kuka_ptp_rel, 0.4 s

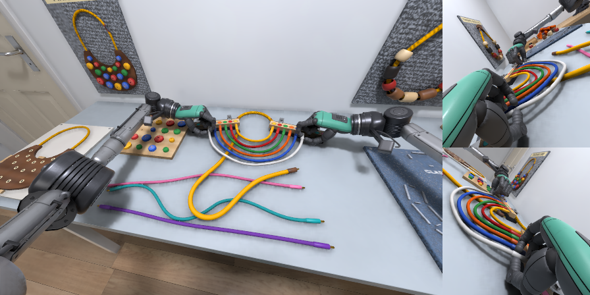R joints 76 43 -58 63 135 -62 -80, 661 -160 18, 14 54 -83, 24 79 56, 1, tips 18 35 106, 18 59 108, 6 43 68, -10 41 60, -22 40 55. L joints 78 26 -38 40 117 -90 -83, 650 148 24, -7 -58 -81, -8 81 -58, 1, tips 18 -35 106, 19 -58 107, 7 -44 70, -10 -41 63, -21 -39 57. Torso joints 125. Base. Head 10 27. Camera 217 16 380, 71 16 -69, 17 -98 -5

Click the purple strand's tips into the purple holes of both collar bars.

R: PTP_REL {A1 0.00, A2 0.13, A3 0.01, A4 0.19, A5 0.00, A6 0.03, A7 0.10}
R: GRIP(6.5)
R: SET_thumb({thumb_x 0.3, thumb_y -0.1, thumb_z -0.2})
R: SET_index({index_x -0.1, index_y 1.4, index_z -0.2})
R: SET_middle({middle_x 0.0, middle_y 0.4, middle_z 3.1})
R: SET_ring({ring_x 0.1, ring_y 0.3, ring_z 1.3})
R: SET_little({little_x -0.4, little_y 0.1, little_z 1.2})
L: PTP_REL {A1 -0.10, A2 0.14, A3 0.03, A4 0.26, A5 0.05, A6 0.01, A7 0.10}
L: GRIP(6.4)
L: SET_index({index_x -0.1, index_y -1.0, index_z 0.0})
L: SET_middle({middle_x -1.0, middle_y 0.4, middle_z 2.4})
